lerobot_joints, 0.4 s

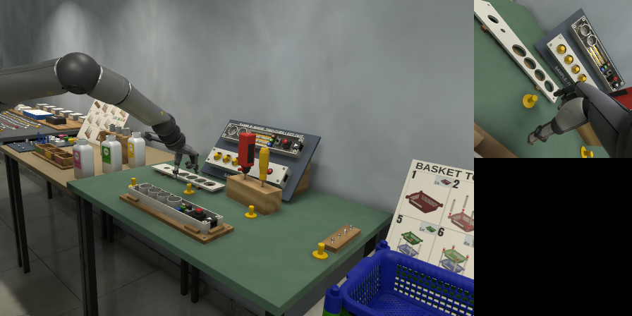R joints 126 62 26 91 -94 -25 32, 555 -352 82, 1 -1 -100, 100 0 1, 56, tips 13 -7 104, 13 86 105, 5 37 62, -8 34 55. Torso joints 763. Base. Camera -147 -1194 433, 72 64 -26, 67 -74 5
{"j1.pos": 125.9, "j2.pos": 61.8, "j3.pos": 25.9, "j4.pos": 90.7, "j5.pos": -94.1, "j6.pos": -24.7, "j7.pos": 31.7, "grip.pos": 70, "thumb_x.pos": 12.8, "thumb_y.pos": -7.5, "thumb_z.pos": 104.2, "index_x.pos": 12.8, "index_y.pos": 85.9, "index_z.pos": 104.8, "middle_x.pos": 4.9, "middle_y.pos": 36.7, "middle_z.pos": 62.3, "ring_x.pos": -8.5, "ring_y.pos": 34.0, "ring_z.pos": 55.4, "t1.pos": 763.3, "forward.pos": 0.0, "left.pos": 0.0, "turn_left.pos": 0.0}

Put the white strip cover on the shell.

{"j1.pos": 113.2, "j2.pos": 38.7, "j3.pos": 33.7, "j4.pos": 78.1, "j5.pos": -89.6, "j6.pos": -24.0, "j7.pos": 44.7, "grip.pos": 70, "thumb_x.pos": 12.9, "thumb_y.pos": -7.6, "thumb_z.pos": 104.4, "index_x.pos": 12.9, "index_y.pos": 86.0, "index_z.pos": 104.7, "middle_x.pos": 4.7, "middle_y.pos": 36.9, "middle_z.pos": 61.9, "ring_x.pos": -8.5, "ring_y.pos": 34.0, "ring_z.pos": 55.6, "t1.pos": 762.5, "forward.pos": 0.0, "left.pos": 0.0, "turn_left.pos": 0.0}
